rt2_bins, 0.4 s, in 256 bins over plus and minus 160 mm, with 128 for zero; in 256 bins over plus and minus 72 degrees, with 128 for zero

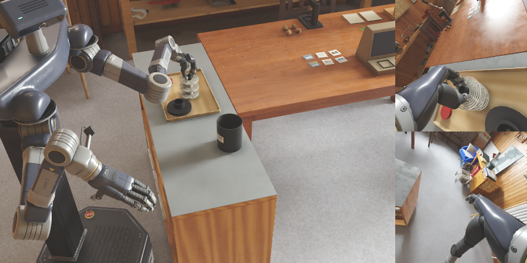R 396 -438 358, 0 3 -100, 100 -1 0, 96, tips 15 -33 110, 21 126 110, 4 127 112, -13 127 108, -29 119 90. L 413 548 112, 0 0 -100, -56 -83 0, 15, tips 15 -31 124, 24 -61 126, 5 -61 124, -10 -40 61, -21 -40 55. Base. Camera 726 -1185 1251, -13 76 -64, 99 13 -4

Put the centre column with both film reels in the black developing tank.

0 151 186 102 147 126 126 0 128 130 129 128 125 130 128 125 130 128 125 130 128 128 128 128 128 174 128 128 128 254 128 128 128 128 128 128 128 128 128 128 127 125 127 128 126 128 128 128
